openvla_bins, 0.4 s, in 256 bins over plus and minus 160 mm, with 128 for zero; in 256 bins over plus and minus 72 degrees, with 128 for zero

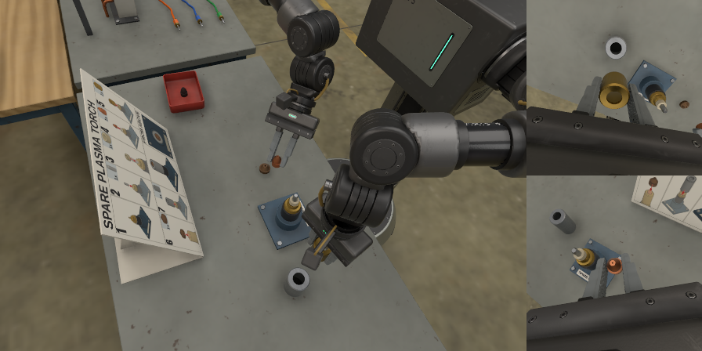R 33 -38 754, -35 90 27, -90 -40 17, 22. L 112 139 614, -8 54 84, -61 -69 38, 37. Camera 1629, 8 -54 -84

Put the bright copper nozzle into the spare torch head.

167 155 116 129 123 120 1 128 128 128 128 128 128 1
